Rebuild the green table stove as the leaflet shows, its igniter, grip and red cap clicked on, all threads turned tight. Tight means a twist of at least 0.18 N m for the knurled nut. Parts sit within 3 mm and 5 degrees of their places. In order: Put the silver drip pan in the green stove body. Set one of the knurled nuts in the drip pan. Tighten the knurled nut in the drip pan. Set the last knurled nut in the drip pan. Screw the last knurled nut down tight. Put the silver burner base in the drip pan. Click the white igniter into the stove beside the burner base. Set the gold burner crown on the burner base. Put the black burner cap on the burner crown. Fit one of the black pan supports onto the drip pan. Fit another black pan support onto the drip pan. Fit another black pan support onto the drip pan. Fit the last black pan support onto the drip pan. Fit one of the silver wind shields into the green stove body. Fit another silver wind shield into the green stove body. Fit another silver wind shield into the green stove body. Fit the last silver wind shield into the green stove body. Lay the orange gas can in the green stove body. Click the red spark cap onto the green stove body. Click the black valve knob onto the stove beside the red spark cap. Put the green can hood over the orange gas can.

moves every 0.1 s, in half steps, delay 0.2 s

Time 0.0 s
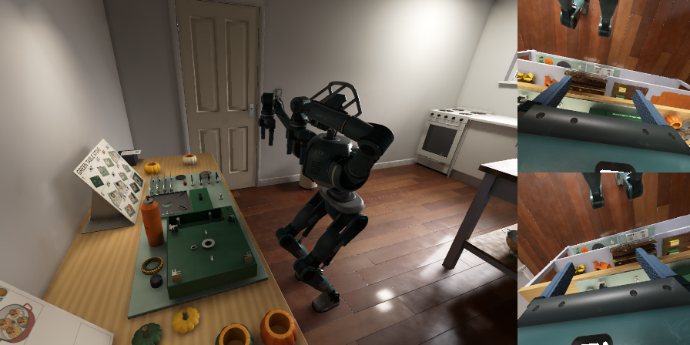C525 R512595548500600501533500406110e521554622 L541590478500600500533500406110e596554431

hold
R500494500 L500494500
R500480500e500482500 L500480500e500482500
R500464500e500464500 L500464500e500464500
R500456500e500456500 L500456500e500456500
R500458500e500458500 L500456500e500458500
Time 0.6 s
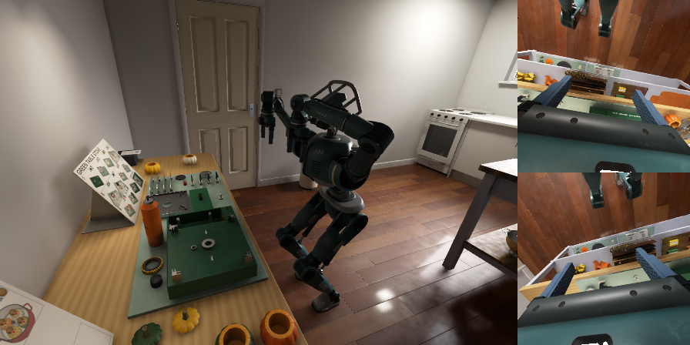C525 R512591548500600500533500406110e521552621 L541586478500600500533499406110e596552431

R500464500e498460501 L500464500e500460500
R500480500e498474501 L500480500e501474497
hold
hold
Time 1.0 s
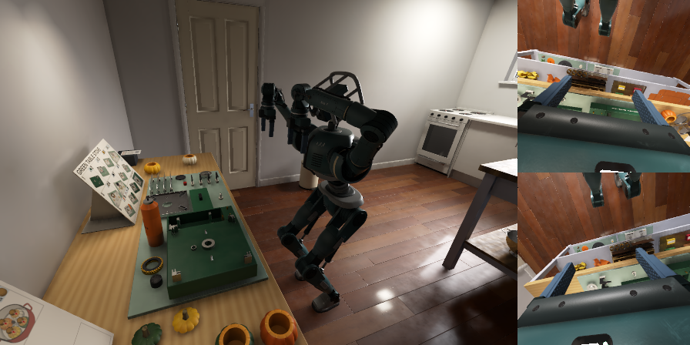C525 R512583548500600500533500406110e521543621 L541578478500600500533499406110e596543431

hold
hold
hold
B503503503
B508507507
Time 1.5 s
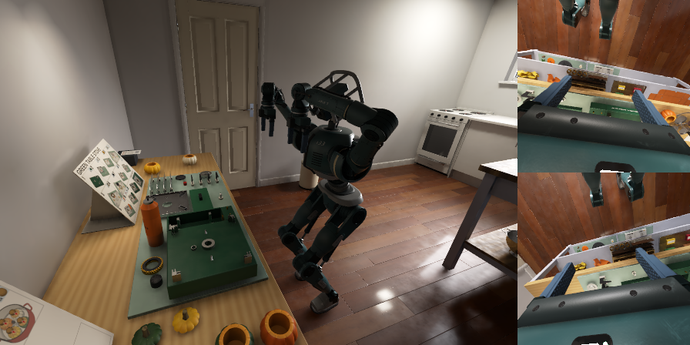C525 R512583548500600501533500406110e521542622 L541578478500600500533500406110e596542431

B513512512
B518517517
B523522521
B527526525
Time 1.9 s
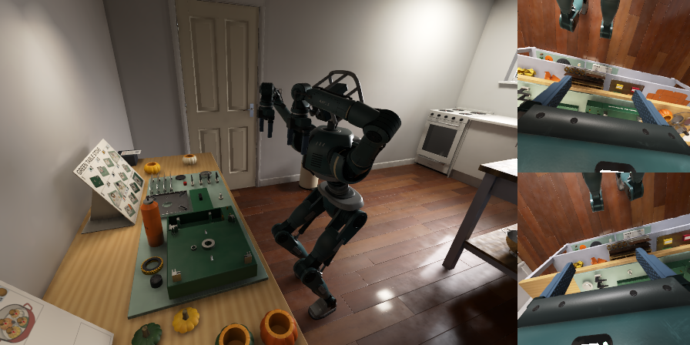C525 R509583541500600500536500407110e518542616 L540578472500600499536499407110e596542427

B530529528
B533532531
B535534533
B537536534
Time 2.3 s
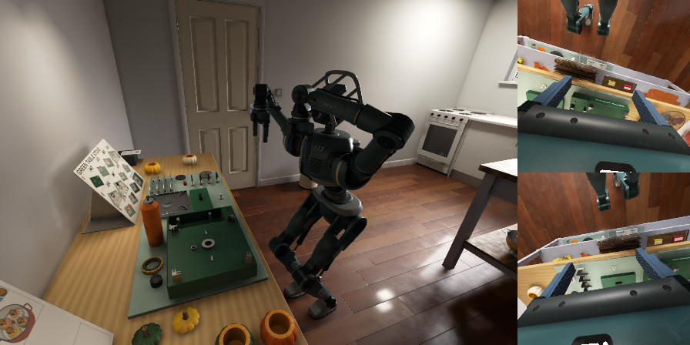C525 R502583518500600501543500410110e505542596 L539578451500600499543499410110e598542413

B538537535
B538538536
B538537536
B537536536
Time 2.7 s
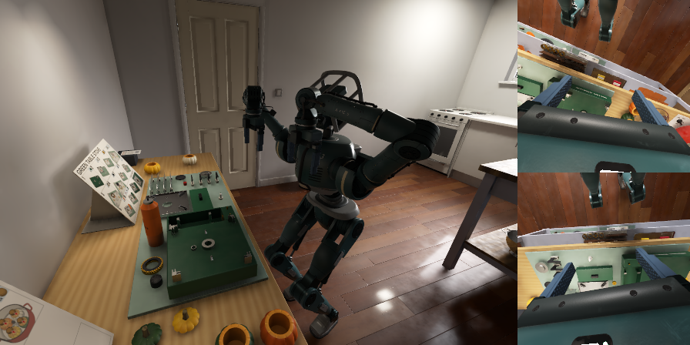C525 R495583487500600501552500415110e491542565 L539578424500600500552499415110e602542393

B535535534
B533533531
B531530528
B527526526
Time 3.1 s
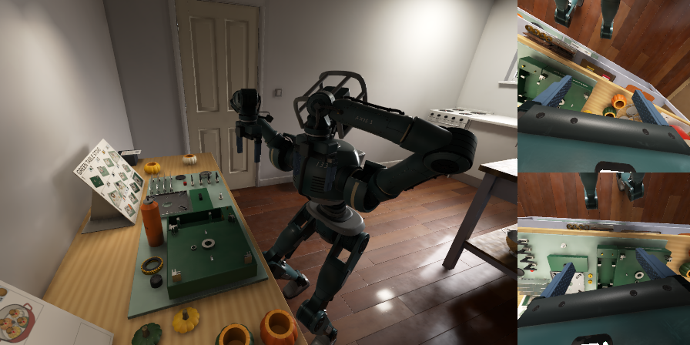C525 R493583455500600501561500421110e479542532 L543578398500600500561500421110e609542373

B523522522
B519518518
B515513513
B509508508
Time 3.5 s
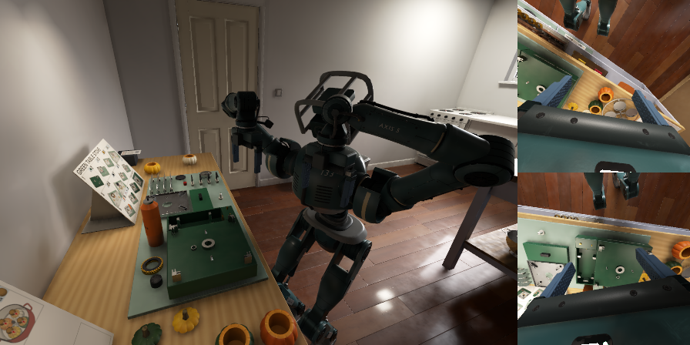C525 R493583433500600501567501426110e473542507 L547578380500600500567500426110e615542359

B504504504
hold
hold
hold
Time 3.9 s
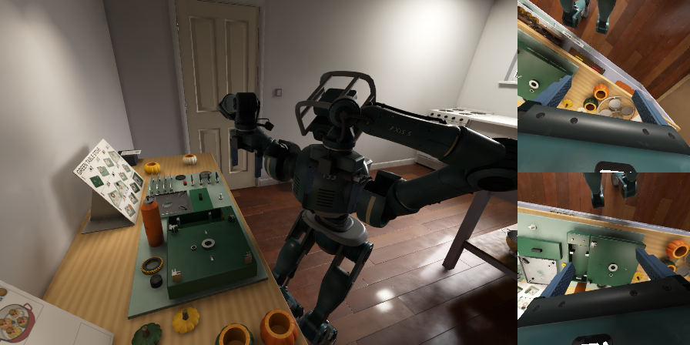C525 R493583427500600501569500427110e472542498 L548578374500600500569500427110e618542354

hold
hold
R493496503500502500500
R483494510500504500500
R466500518500508500500
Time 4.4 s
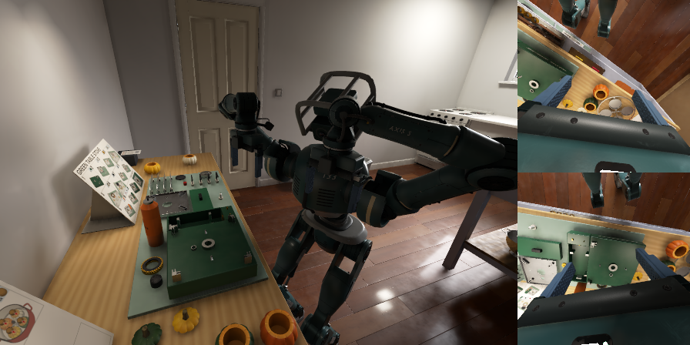C525 R493583427500600501569500427110e471542498 L548578375500600500569500427110e618542354

R452510524500510500460
R437524531500514500460e483528539
R425532539500518500460e482534548
R418536542500520500460e480542549
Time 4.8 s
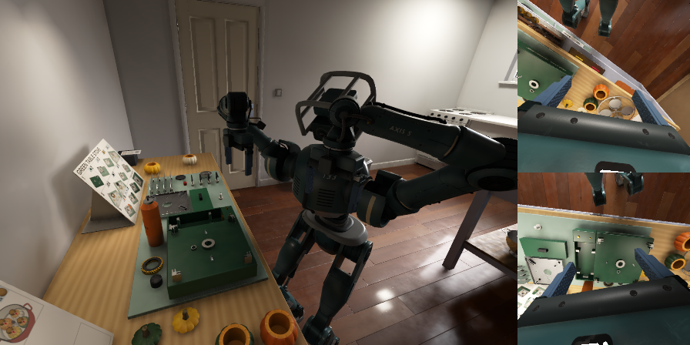C525 R484584431500600501564500423102e469545502 L548578374500600500569500427110e618542354

R414542544500522500460e480546547
R414546544501524502460e483546545
R415544545501526502460e488544541
R415544545501526502462e490542535
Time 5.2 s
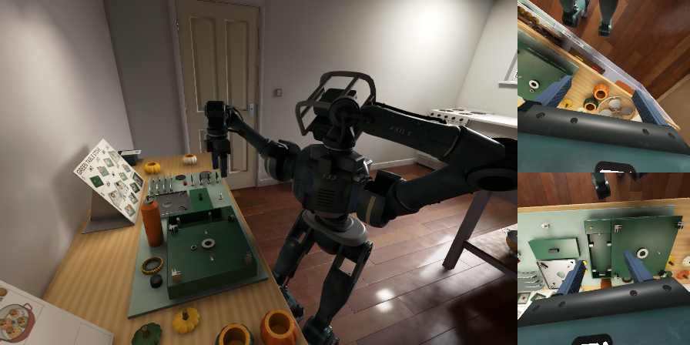C525 R466592441501600500550500414066e465554513 L548578374500600500569500427110e618542354

R414544544500526500500e491540533
R414546544500528500500e494538529
R414546544501528502500
R416544543501528502500
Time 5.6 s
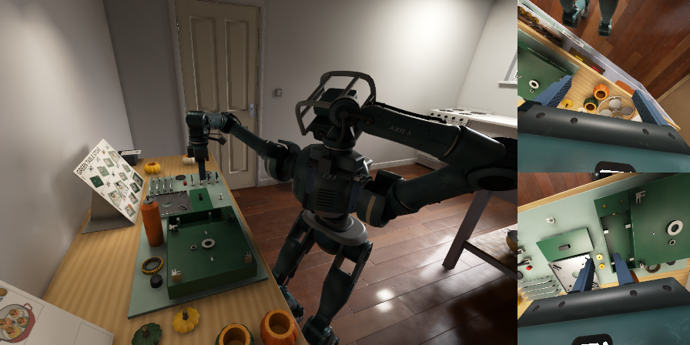C525 R447602450501600500532500405030e462563521 L548578374500600500569500427110e618542354

R416544543501528502500
R414544544501528502500
R414544544501528502500
R414544544500528500500
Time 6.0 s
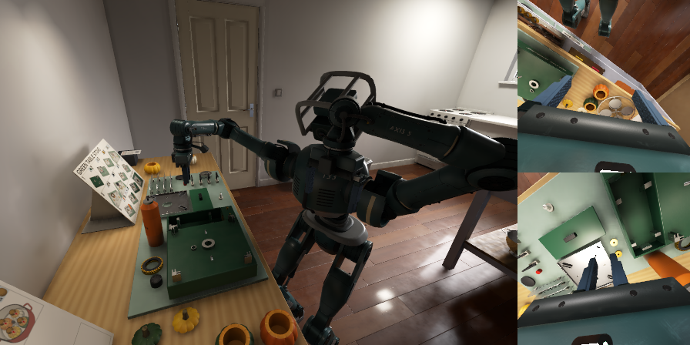C525 R428612460500600501511501401024e461571526 L548578374500600500569500427110e618542354

R414544544500528500500
R414544544501526502500
R414542542499526503500
R415544541499526503500e480520472
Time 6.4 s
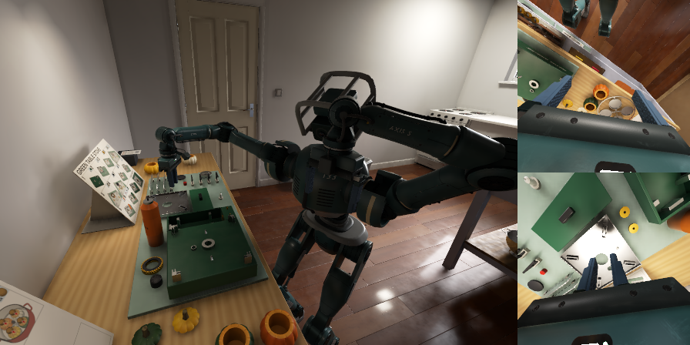C525 R409622470501600501489501401024e460576526 L548578374500600500569500427110e618542354

R415546541501524502500
R419548539501520502500
R425544534499518503500
R439542526499516503500
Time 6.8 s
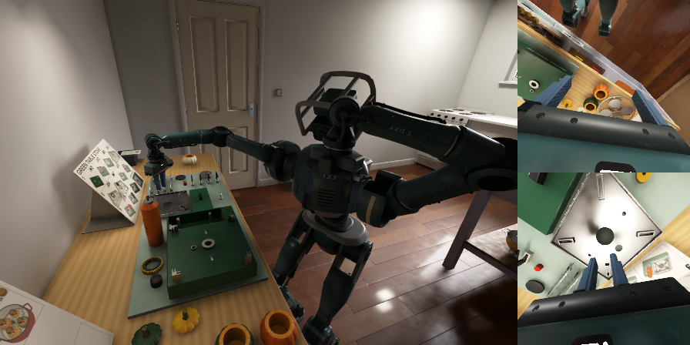C525 R391633480501600501471501404024e456580519 L548578375500600500569499427110e618542354

R454540519501512502500
R471534509501508502500
R486528502
R494516501499502503500
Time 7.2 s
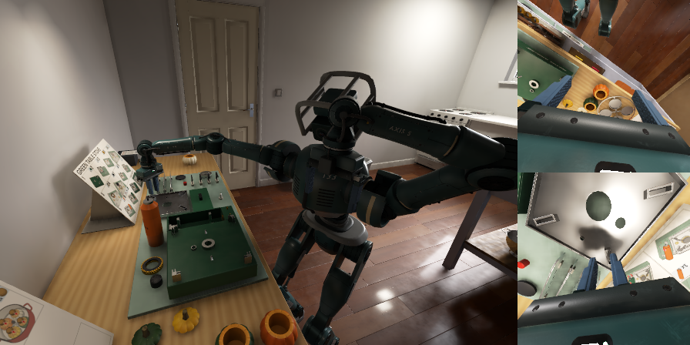C525 R379642486501600501460501408024e451585507 L548578374500600500569499427110e618542354

R497506499
hold
hold
hold
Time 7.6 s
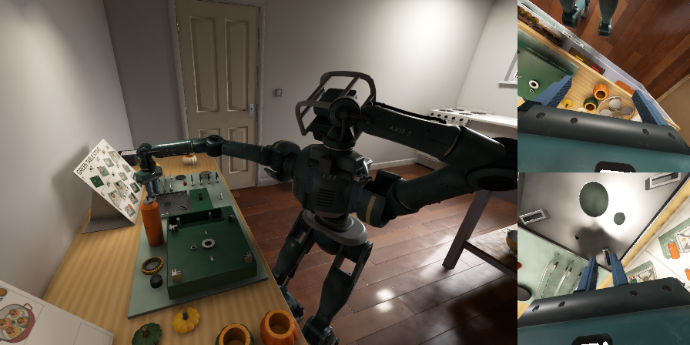C525 R378645486500600501459501409024e451587505 L548578374500600500569499427110e618542354

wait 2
R501510493
R503520488501498497500
R503524488
R500522496
R500514500
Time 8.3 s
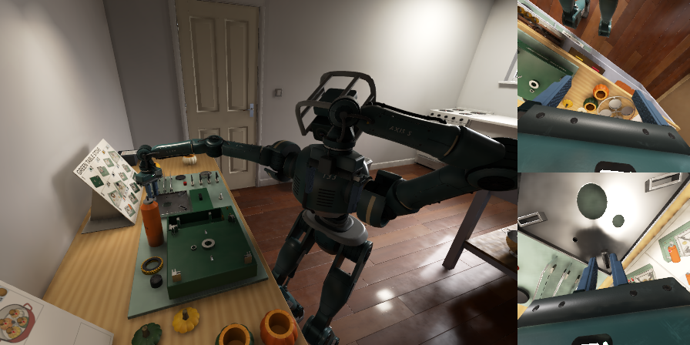C525 R378648485501600501459501409024e450588505 L548578375500600500569499427110e618542354

hold
hold
R500500500500500500476
hold
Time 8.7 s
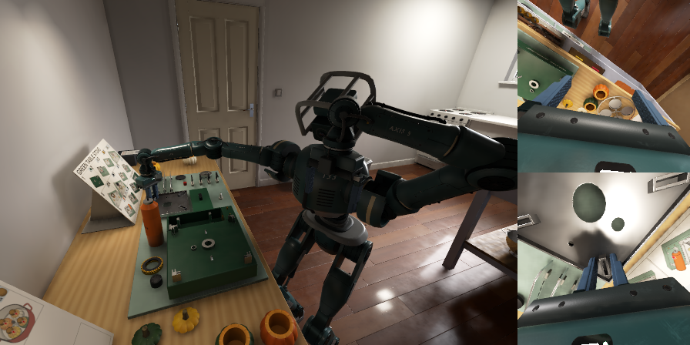C525 R378651484501600501460501408024e450589504 L548578374500600500569499427110e618542354

hold
hold
hold
hold
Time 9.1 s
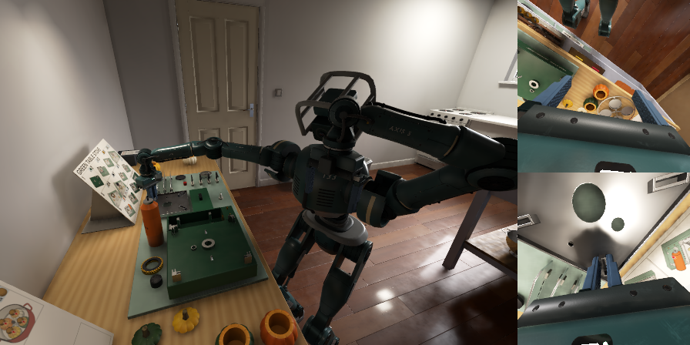C525 R378651484501600501460501409012e450589504 L548578374500600500569499427110e618542354

R500490500
R502476499
R507458497
R515444495
R532436492
R550436488
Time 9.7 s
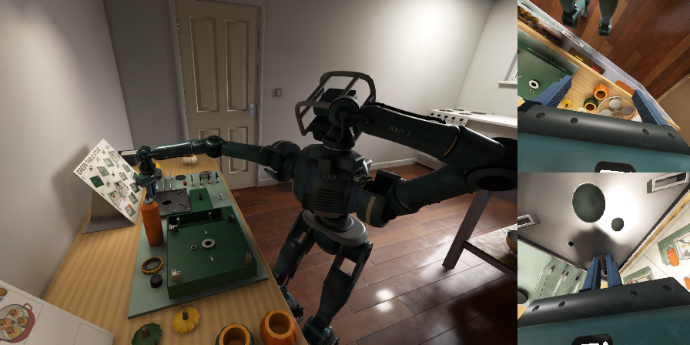C525 R379646484500600501460501408012e451587505 L548578374500600500569499427110e618542354

R569444482
R585454474498500496500e528482566
R593464468
R595474463
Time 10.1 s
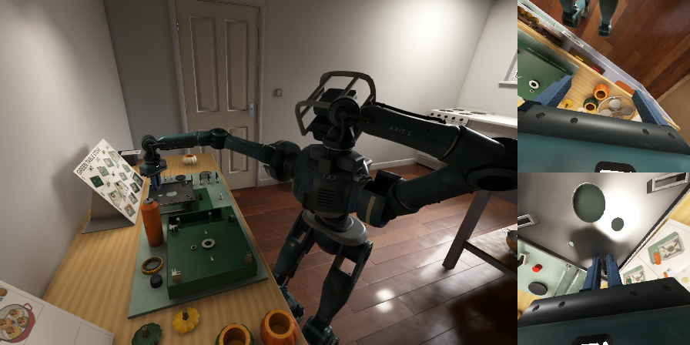C525 R389633481499600502460501408012e455581517 L548578374501600500569499427110e618542354

R595484458
R593490453
R590492446
R585494437e499488494
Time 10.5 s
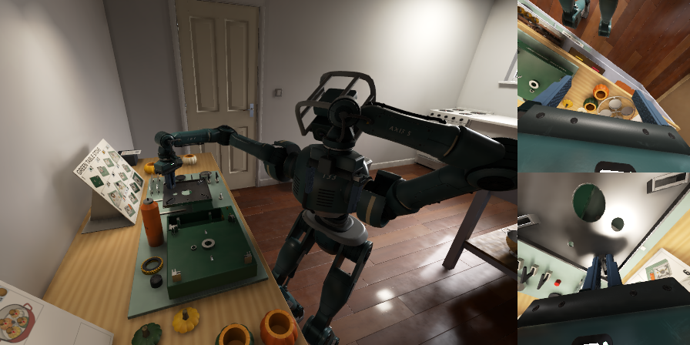C525 R409627474499600502460501409012e460581528 L548578374501600500569499427110e618542354

R577494427e494474477
R569494420
R561494413
R552494408498500496500
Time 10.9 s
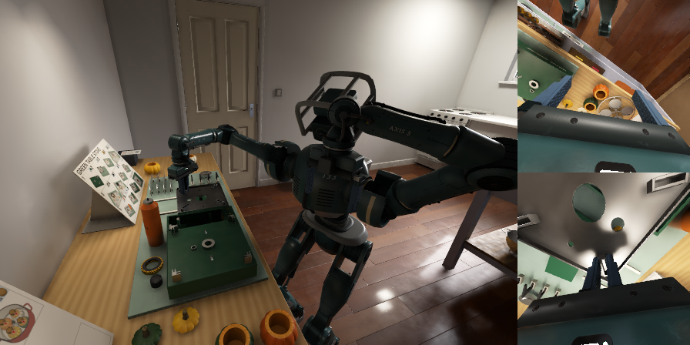C525 R427626461499600502459501409012e460579528 L548578375501600500569499427110e618542354

R541494402
R532496397e487466414
R527498395e491468408
R521500398e494478406
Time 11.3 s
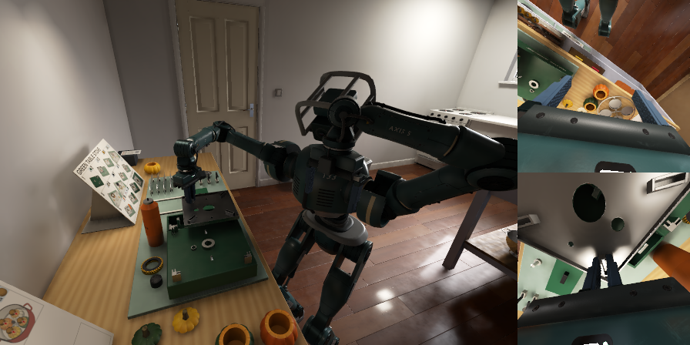C525 R439625441500600502459501409012e456572514 L548578374500600500569499427110e618542354

R516502400e498488409
R513506408e502494413
R510510425
R506514442
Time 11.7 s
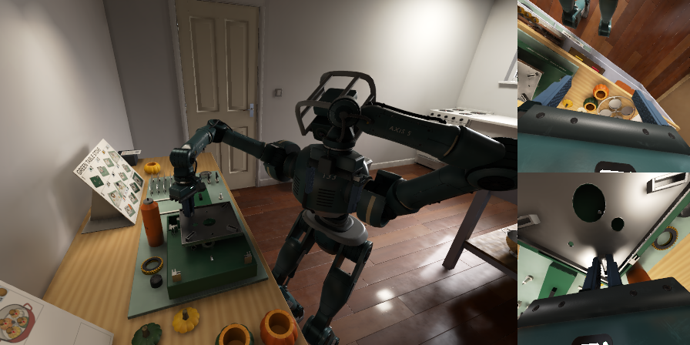C525 R443626422500600502459502409012e455566493 L548578374500600500569499427110e618542354

R503518463
R502520481
R501512493
R501504497
